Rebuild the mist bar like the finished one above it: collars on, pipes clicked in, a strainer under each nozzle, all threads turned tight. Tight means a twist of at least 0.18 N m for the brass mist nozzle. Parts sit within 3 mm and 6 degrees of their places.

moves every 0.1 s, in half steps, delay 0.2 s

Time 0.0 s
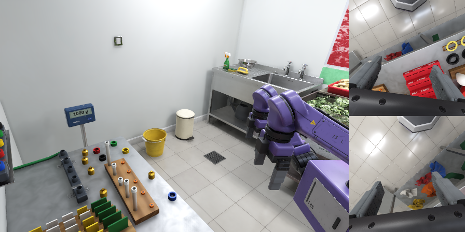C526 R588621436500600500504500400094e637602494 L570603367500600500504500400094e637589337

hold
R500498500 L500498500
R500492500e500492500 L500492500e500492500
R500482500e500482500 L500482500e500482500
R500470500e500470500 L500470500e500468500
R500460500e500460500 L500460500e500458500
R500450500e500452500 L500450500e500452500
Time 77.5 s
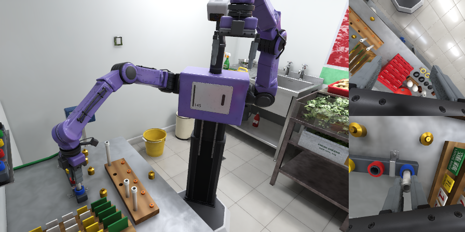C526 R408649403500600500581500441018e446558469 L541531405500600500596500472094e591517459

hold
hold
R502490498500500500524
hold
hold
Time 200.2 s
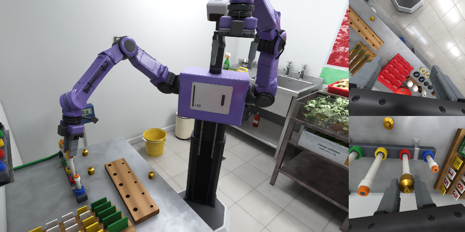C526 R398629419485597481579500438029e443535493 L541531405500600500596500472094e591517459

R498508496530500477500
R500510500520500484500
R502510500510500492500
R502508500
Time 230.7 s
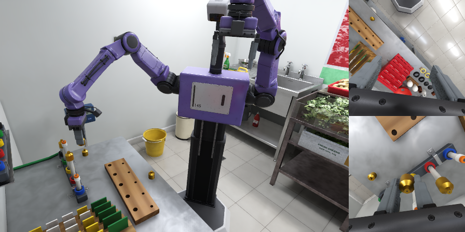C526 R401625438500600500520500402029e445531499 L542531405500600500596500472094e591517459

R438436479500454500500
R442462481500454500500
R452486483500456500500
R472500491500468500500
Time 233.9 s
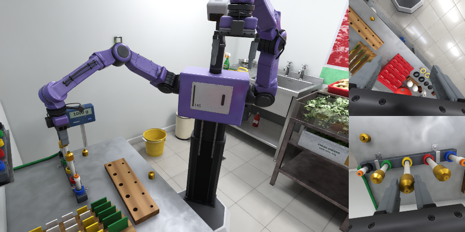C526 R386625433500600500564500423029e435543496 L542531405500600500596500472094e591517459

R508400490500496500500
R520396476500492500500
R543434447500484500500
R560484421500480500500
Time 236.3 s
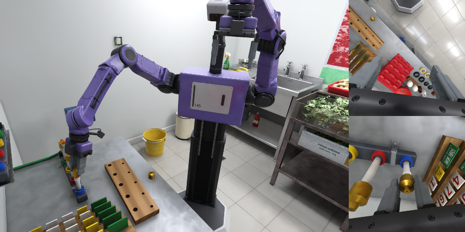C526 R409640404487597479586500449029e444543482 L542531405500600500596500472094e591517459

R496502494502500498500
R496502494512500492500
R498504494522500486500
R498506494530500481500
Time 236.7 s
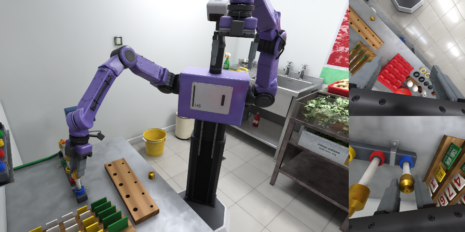C526 R409641404487597480586500448029e444544481 L541531405500600500596500472094e591517459

R498510496532500481500
R500510498522500486500
R502510500
R502508500502500498500
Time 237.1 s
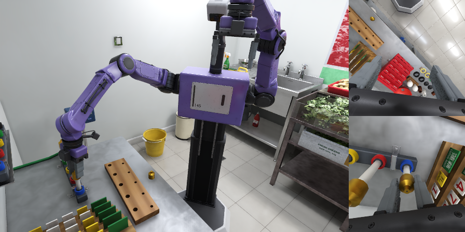C526 R408642403497600495586500448029e443552475 L541531405500600500596500472094e591517459

hold
hold
hold
R502508500500544500500
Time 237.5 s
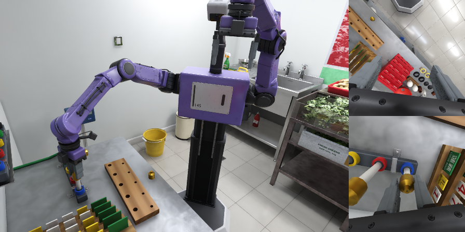C526 R409643403500600500586500448029e443556473 L542531405500600500596500472094e591517459

R502508500500586500500
R502506498500620500500
R500506498500628498500e518498484
R500506498500630498500
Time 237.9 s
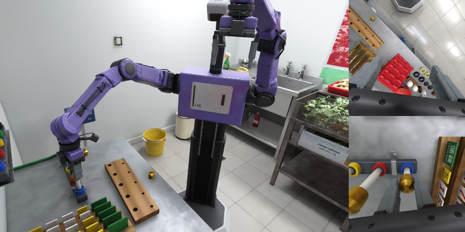C526 R409643403500600500567500426029e445555472 L542531405500600500596500472094e591517459

R500506498500630500500
R500504498500630500500
R500504498500630500500
R498504498500632500500
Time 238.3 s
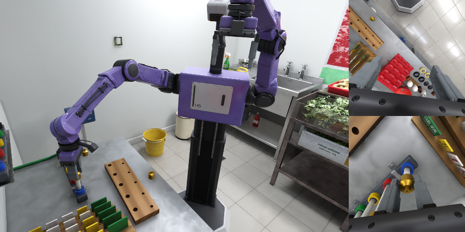C526 R409643403500600500497500400029e448555469 L542531405500600500596500472094e591517459

R498504498500632500500
R498502500500632502500
R498502500500630502500
R498502500500630502500
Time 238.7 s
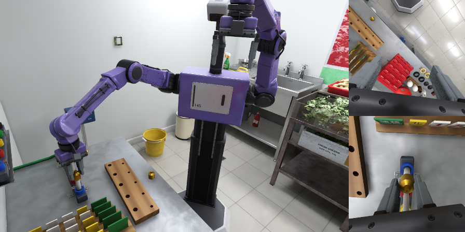C526 R409643403501600500428500430029e452554466 L542531405500600500596500472094e591517459

R498502500500622500500
R498502500500586500500
R498502500500546500500
hold
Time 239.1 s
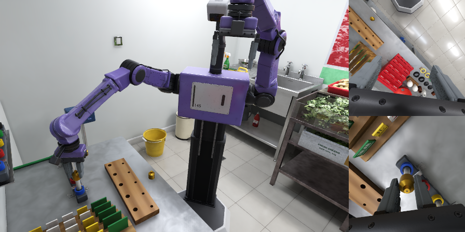C526 R409643403500600500400500498029e456554463 L542531405500600500596500472094e591517459

hold
hold
R498502500500498500510
hold
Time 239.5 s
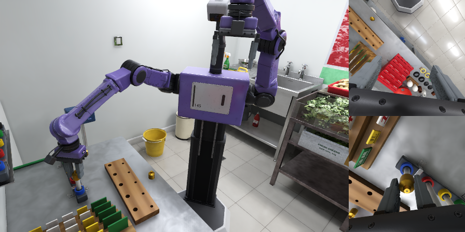C526 R408643403500600500401500511029e457555462 L542531405500600500596500472094e591517459

hold
R500498500
R502498500500494500500
R502498500500456500500
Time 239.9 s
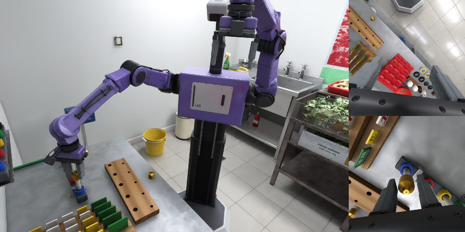C526 R408643403500600500400500510039e457555462 L541531405500600500596500472094e591517459

R502500500500412500500e482494514
R500500500500378500500
R500500500500366500500
R502500502500364500500
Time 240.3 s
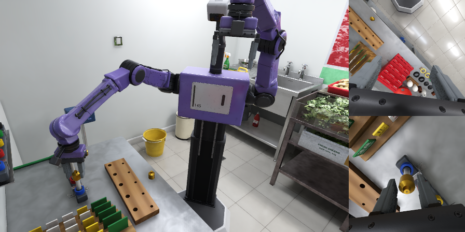C526 R409643403500600500402500479039e456555463 L542531405500600500596500472094e591517459

R502498502500364500500
R502498502500364500500
R502498500500364500500
R502500502500364500500
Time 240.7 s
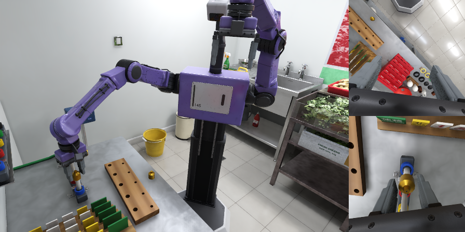C526 R409643403500600500448500415039e452554466 L542531405500600500596500472094e591517459

R502500502500364500500
R500500502500364500500
R500500502500364500500e468512521
R500500502500364500500
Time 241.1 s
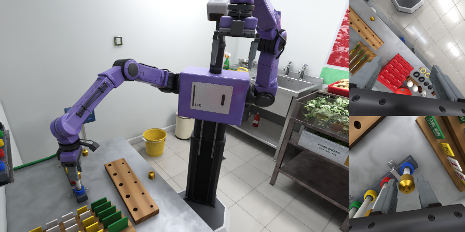C526 R409643403500600500526500404039e448554469 L541531405500600500596500472094e591517459

R500500502500364500500
R500500502502364500500
R498500500502364500500
R498500500500366500500
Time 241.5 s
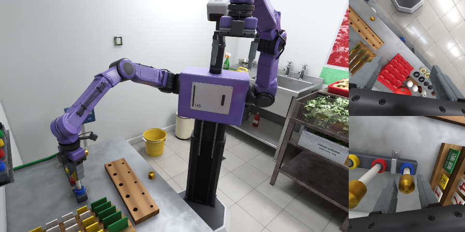C526 R409643403500600500588500453039e443556473 L541531405500600500596500472094e591517459

R500500500500364500500
R500500500500364500500
R500500500500364500500
R498498500500364500500e478522516
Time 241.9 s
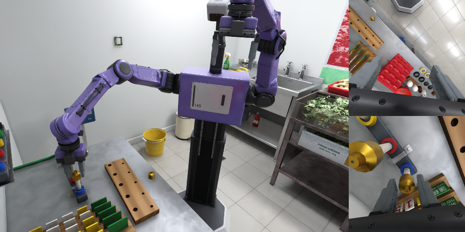C526 R408643403500600500595500532039e440558475 L542531405500600500596500472094e591517459

R500500500500364500500
R500500500500364500500
R500500498500364500500
R500500498500364500500
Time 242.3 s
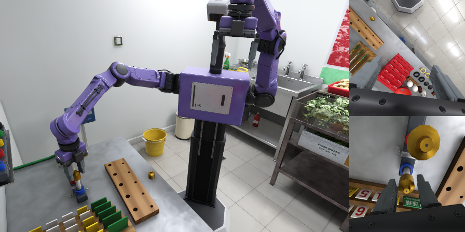C526 R408643403500600500542500591039e436562478 L542531405500600500596500472094e591517459

R500500498500364500500
R500498498500364500500
R500500500500372500500
R500498500500410500500e490516508
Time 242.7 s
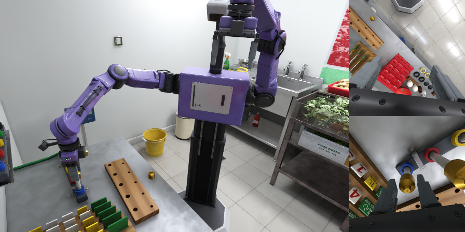C526 R408643403500600500463500593039e434565479 L542531405500600500596500472094e591517459

R500500500500454500500
hold
hold
R502500500500500500500
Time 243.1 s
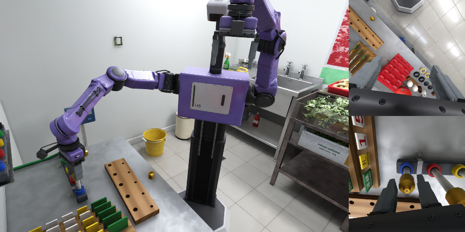C526 R408643403500600500423500563039e433567480 L541531405500600500596500472094e591517459

R502500500500500500483
hold
hold
R500500500
R500500500500508500500
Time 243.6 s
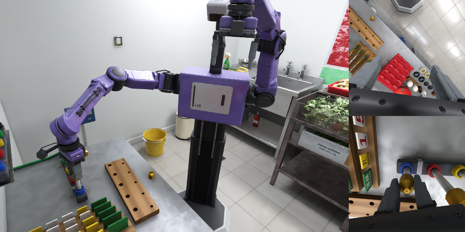C526 R408643403500600500422500563029e433567481 L542531405500600500596500472094e591517459

R500500500500546500500
R500500502500588500490
R500500502500622500500
R500500502500632500500
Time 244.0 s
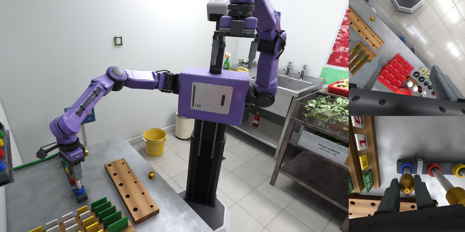C526 R408643403500600500427500568029e433567480 L542531405500600500596500472094e591517459

R500500502500636500500
R502500502502636500500e512484490
R502500502500636500500
R502500502500636500500
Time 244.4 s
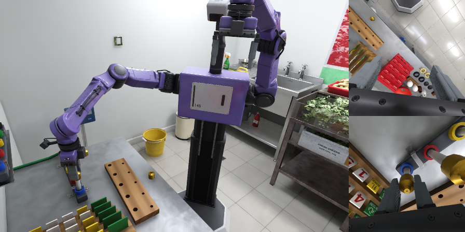C526 R408643403500600500493500600029e435564479 L542531405500600500596500472094e591517459

R502500502500636500500
R502500500500636500500
R502500500502636500500
R502500500500636500500e518486488
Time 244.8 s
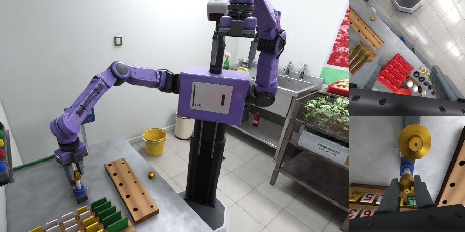C526 R408643403500600499568501573029e437560477 L541531405500600500596500472094e591517459

R502500500500636500500
R502500500500636500500
R502500500500636500500
R502500498500636500500
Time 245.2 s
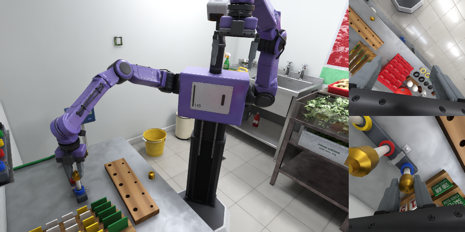C526 R408643403500600500600500501029e440558475 L542531405500600500596500472094e591517459

R502500498500636500500
R502500498500636500500
R500500498500636500500
R500500498500636500500e520496486
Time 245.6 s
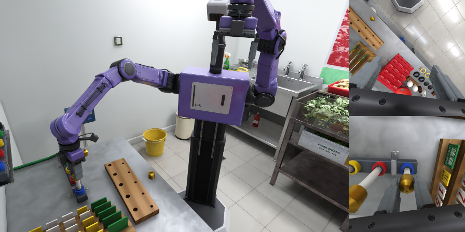C526 R409643403500600500570500428029e445555471 L542531405500600500596500472094e591517459

R500500498500636500500
R500500498500636500500
R498500498500636500500
R498500498500636500500
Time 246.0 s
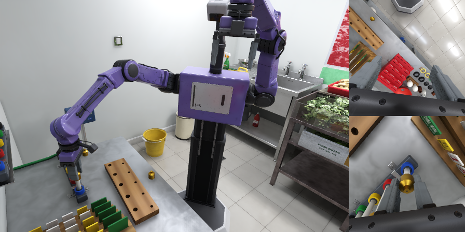C526 R409643403500600500495500400029e449555468 L542531405500600500596500472094e591517459

R498500498500636502500
R498500500500636502500
R498500500500636502500
R498500500500630502500
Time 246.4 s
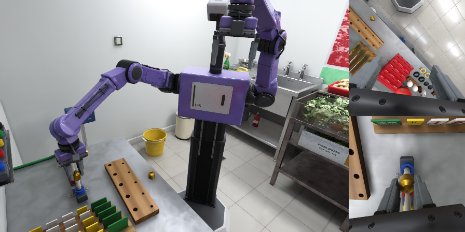C526 R409643403501600500424500435029e453554465 L542531405500600500596500472094e591517459

R498500500500592502500
hold
R498498500500514500500
hold
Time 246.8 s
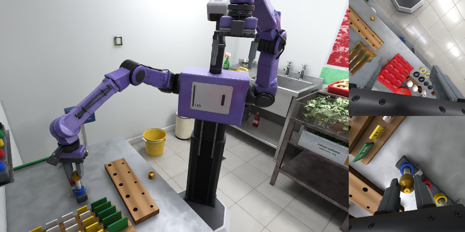C526 R408643403500600500400500504029e457555463 L542531405500600500596500472094e591517459

hold
R500498500500500502510
hold
hold
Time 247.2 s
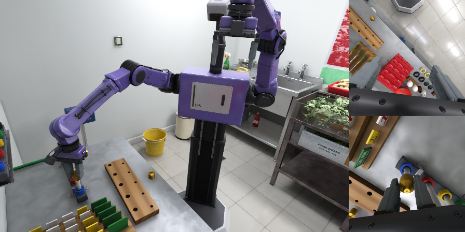C526 R408643403501600500401501510029e457555463 L542531405500600500596500472094e591517459

hold
R500500500500492500500
R500500500500454500500
R500500500500410500500
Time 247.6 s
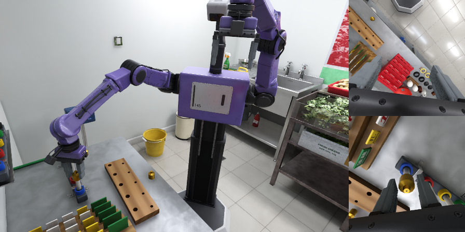C526 R408643403500600500401500510039e457555462 L541531405500600500596500472094e591517459

R502500500500378500500
R502500500500366500500
R502500502502364500500
R502500502502364500500
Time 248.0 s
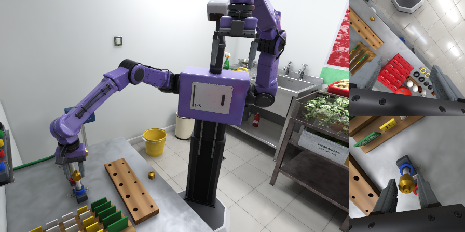C526 R408643403500600500408500460039e455554464 L542531405500600500596500472094e591517459

R502500502500364500500e470500521
R502500502500364498500
R500500502500364498500
R500500502500364500500
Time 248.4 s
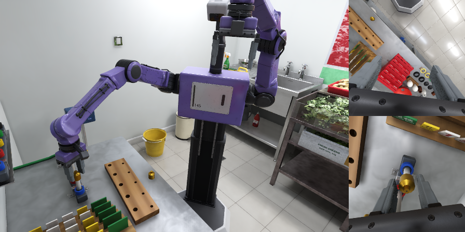C526 R409643403500600500466500406039e451554467 L542531405500600500596500472094e591517459

R500500502500364500500
R502500500500364500500
R502500500500364500500
R500500500500366500500
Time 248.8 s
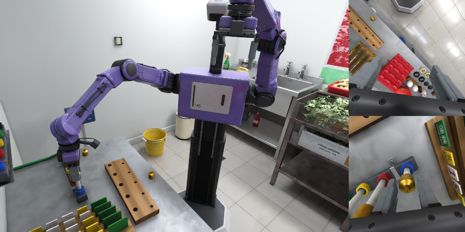C526 R409643403500600500546500411039e447555470 L541531405500600500596500472094e591517459

R498500502500366500500e472514521
R498500502500364500500
R500500502500364500500
R500500502500364500500
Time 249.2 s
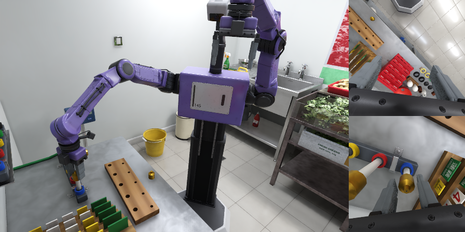C526 R409643403500600500596500471039e443556473 L542531405500600500596500472094e591517459

R500500500500364500500
R500500500500364500500
R500500498500364500500
R498500500500364500500e480524514
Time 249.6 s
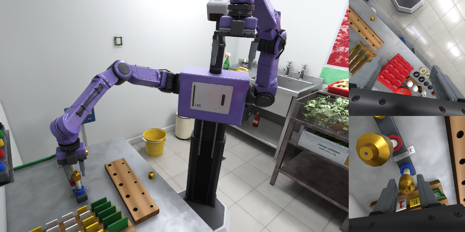C526 R408643403500600500586500550039e439559476 L542531405500600500596500472094e591517459

R498500498500364500500
R498498498500364500500
R500500498500364500500
R502500498500364500500
